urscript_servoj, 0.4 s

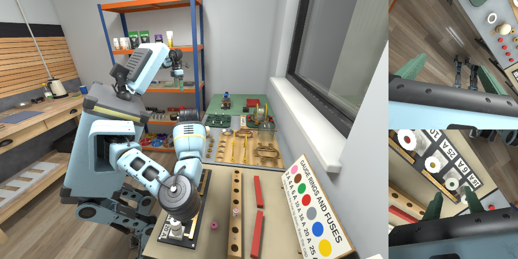R joints 104 69 -55 138 -78 108 44, 344 -292 978, 0 0 -100, -43 91 0, 47. L joints 160 47 -103 93 -61 106 -133, 479 282 1157, 0 0 -100, 0 -100 0, 110. Torso joints 377. Base. Camera 147 -876 1461, 30 83 -47, 93 -37 -6
servoj([1.8112, 1.1962, -0.9612, 2.4050, -1.3689, 1.8836, 0.7712]) # right
rq_move(145) # right
servoj([2.7953, 0.8242, -1.7898, 1.6243, -1.0702, 1.8555, -2.3208]) # left
rq_move(0) # left
set_torso([0.377])
set_base([0.000, 0.000, 0.0000])

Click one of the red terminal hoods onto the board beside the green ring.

servoj([1.9454, 1.0374, -1.1930, 2.3213, -1.4439, 1.8120, 0.2466]) # right
servoj([2.7954, 0.8249, -1.7897, 1.6266, -1.0694, 1.8550, -2.3189]) # left
set_base([0.000, 0.000, -0.0001])
